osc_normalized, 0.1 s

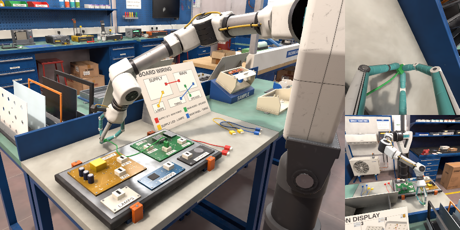R 714 -193 881, 53 -14 -84, 18 -94 27, 11, tips 0 -15 198, 5 3 195, -12 8 199. Base. Camera 58 574 1377, 39 -85 -37, -91 -42 2

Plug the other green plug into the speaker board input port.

[-0.011, 0.002, 0.037, 0.008, 0.020, -0.028, 1.00, 0.000, 0.018, -0.002, -0.010, -0.003, -0.007, 0.016, -0.004, -0.007, 0.000, 0.000, 0.000]
